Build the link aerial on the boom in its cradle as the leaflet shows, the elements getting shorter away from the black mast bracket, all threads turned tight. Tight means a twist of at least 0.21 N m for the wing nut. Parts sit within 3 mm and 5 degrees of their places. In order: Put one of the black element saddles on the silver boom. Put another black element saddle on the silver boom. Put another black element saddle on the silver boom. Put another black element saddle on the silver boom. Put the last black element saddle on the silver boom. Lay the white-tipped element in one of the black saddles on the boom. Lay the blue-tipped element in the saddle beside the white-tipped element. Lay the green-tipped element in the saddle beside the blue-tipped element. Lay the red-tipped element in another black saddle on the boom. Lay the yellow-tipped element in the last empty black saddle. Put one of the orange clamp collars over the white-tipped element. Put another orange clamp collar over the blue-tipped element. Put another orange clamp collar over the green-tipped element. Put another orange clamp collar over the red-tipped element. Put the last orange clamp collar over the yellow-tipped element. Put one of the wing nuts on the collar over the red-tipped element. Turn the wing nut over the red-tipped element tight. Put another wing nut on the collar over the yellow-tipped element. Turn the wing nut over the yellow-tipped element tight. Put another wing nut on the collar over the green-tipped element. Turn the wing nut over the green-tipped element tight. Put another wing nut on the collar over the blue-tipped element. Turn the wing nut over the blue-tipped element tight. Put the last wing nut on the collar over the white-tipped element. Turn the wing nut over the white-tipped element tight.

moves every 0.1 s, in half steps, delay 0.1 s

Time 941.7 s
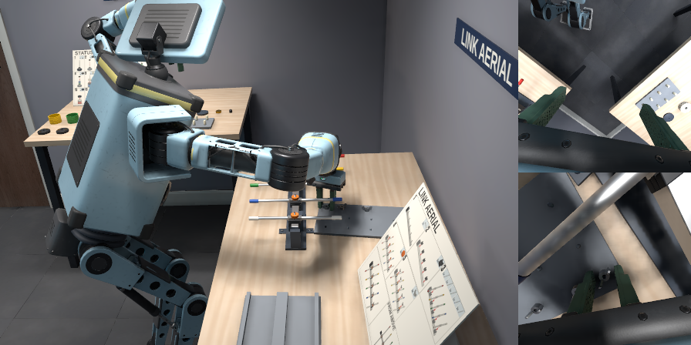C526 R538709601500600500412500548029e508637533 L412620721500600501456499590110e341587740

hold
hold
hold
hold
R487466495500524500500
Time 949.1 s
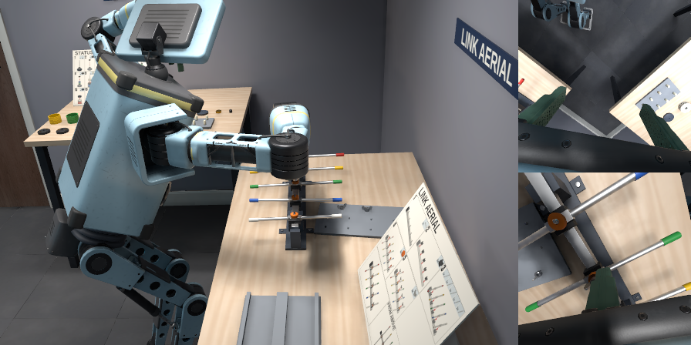C526 R510685613500600499403500522000e510628538 L412620721500600501456499590110e341587740

R549500519502442501500
R556500494503442499500
R545500467501442498500
R523500449501442498500e485494451
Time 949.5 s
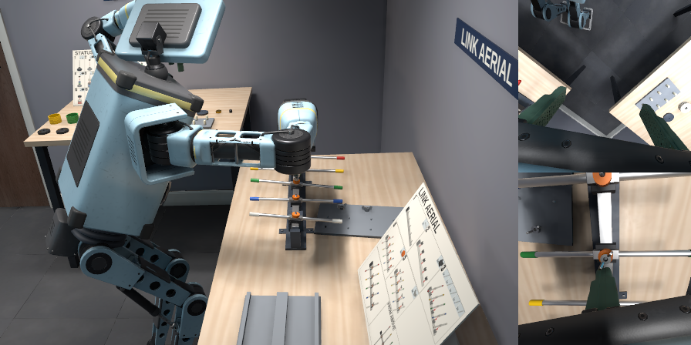C526 R520685615500600500402500479000e510629538 L412620722500600501456499590110e341587740

R496500445500442500500e483492448
R467500455500440500500
R451500478500440500500
R444502504498442499500
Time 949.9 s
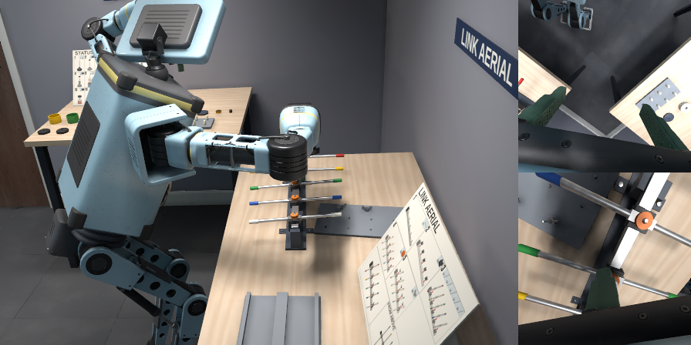C526 R517685605500600500421500438000e507628529 L412620721500600501456499590110e341587740

R454502530497442501500
R475500550499442502500
R502500556502442501500e517494552
R529500547502442501500
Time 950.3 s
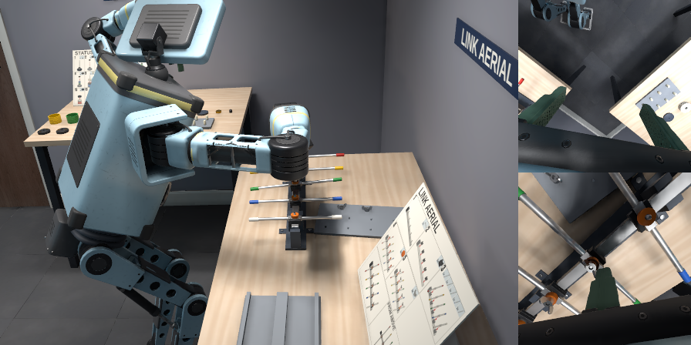C526 R510685612500600499455499411000e510628537 L412620721500600501456499590110e341587740

R547500526502442501500
R556502498500442500500
R547500473501442498500
R520500454503442499500
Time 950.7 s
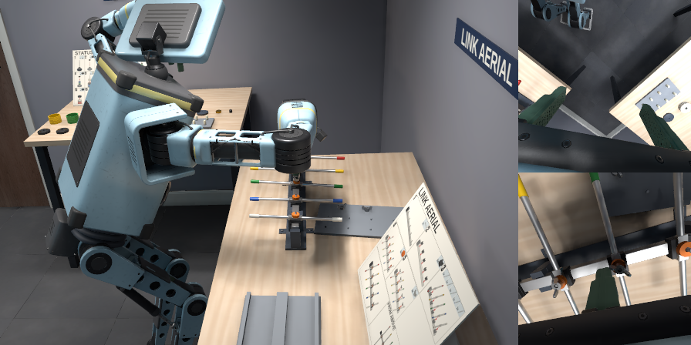C526 R519685616500600499498499400000e511628539 L412620722500600501456499590110e341587740

R502500458502454501500
R499500477500478500500
hold
R500500500
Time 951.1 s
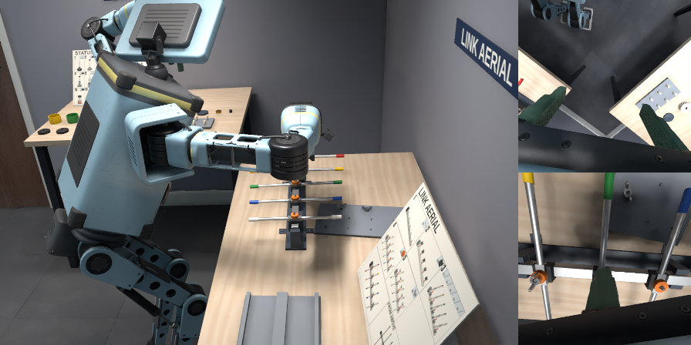C526 R520685609500600500524500403000e509629533 L412620721500600501456499590110e341587740

hold
hold
R497500496
R484500484
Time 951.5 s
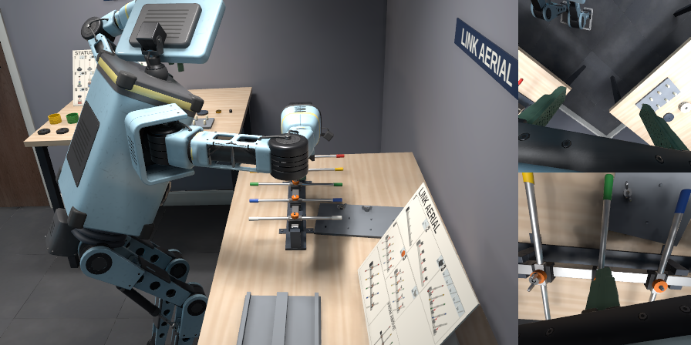C526 R520685609500600500524500403000e509629533 L412620721500600501456499590110e341587740

R466500475e489492474
R453500486
R449500506
R461502534
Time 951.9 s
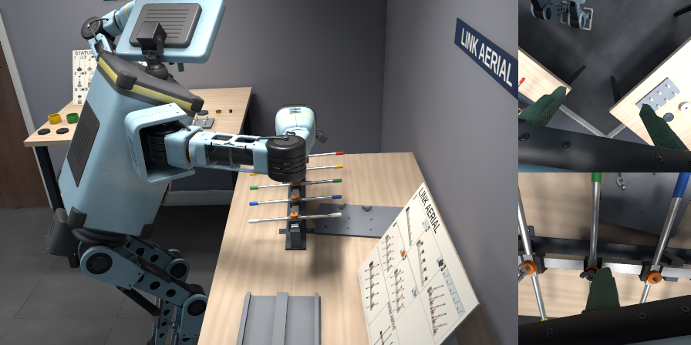C526 R513685606500600500524500403000e507628530 L412620721500600501456499590110e341587740

R483500552
R509500555
R535500544
R548500512
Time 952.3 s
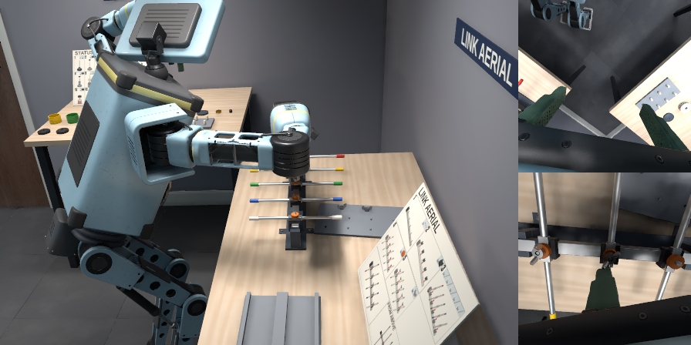C526 R512685616500600500524500403000e511629540 L412620722500600501456499590110e341587740

R550498488
R533486486
R510472494501500498524
R489478487e496484486
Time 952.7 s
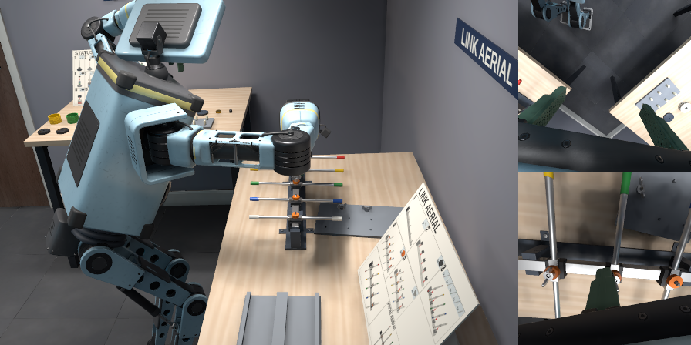C526 R520683615500600500524500403000e511628539 L412620721500600501456499590110e341587740

R477494479e493490476
R479502480
R488502489
hold
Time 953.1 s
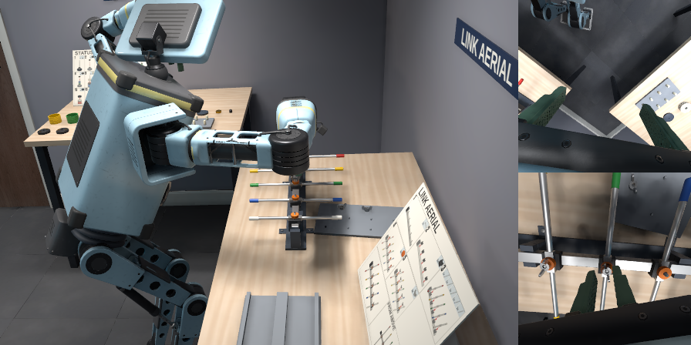C526 R516682611500600500524500403024e509626535 L412620721500600501456499590110e341587740

hold
hold
hold
hold
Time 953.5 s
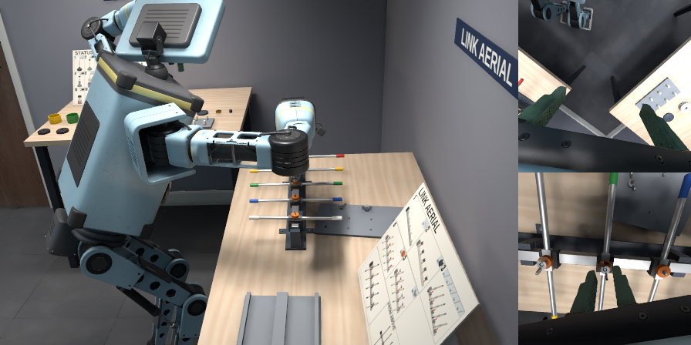C526 R515682611500600500524500403024e509626535 L412620721500600501456499590110e341587740

hold
hold
hold
hold
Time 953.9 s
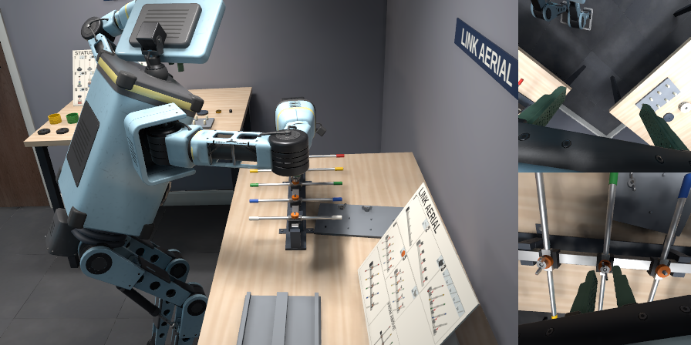C526 R515682611500600500524500403024e509626535 L412620721500600501456499590110e341587740

hold
hold
hold
R498514499
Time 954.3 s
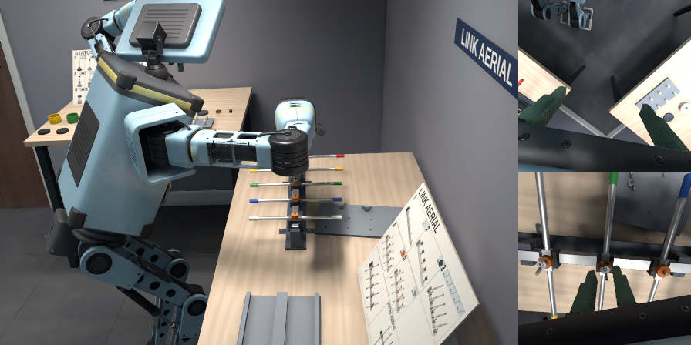C526 R515682611500600500524500403024e509626535 L412620721500600501456499590110e341587740

R496526498
R496526498
R500518500
R500510500
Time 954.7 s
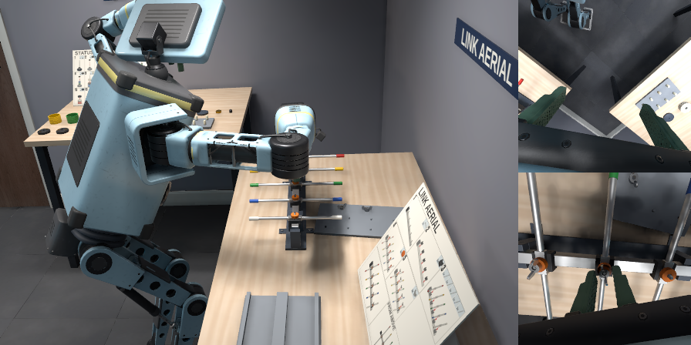C526 R515687611500600500524500403024e509629534 L412620721500600501456499590110e341587740

hold
hold
R500500500499500502497
hold
R500500500500500500497
